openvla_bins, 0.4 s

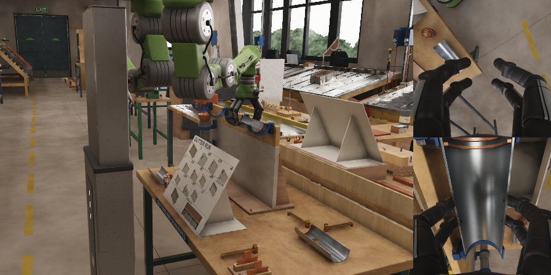R 159 -67 1614, -2 97 22, -93 7 -36, 67, tips 18 -43 147, 18 39 146, -18 40 146, -18 -42 146. L -403 -127 1841, -2 98 22, -98 -7 20, 33, tips 19 24 146, 18 -25 147, -18 -24 147, -18 24 147. Base. Camera 647, 2 -97 -22

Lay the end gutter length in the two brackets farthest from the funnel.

128 128 129 128 128 128 140 128 118 129 128 145 131 128 146 131 128 108 131 128 128 128 128 128 128 67 128 128 128 128 128 128 128 128 128 128 128 128 128 128 128
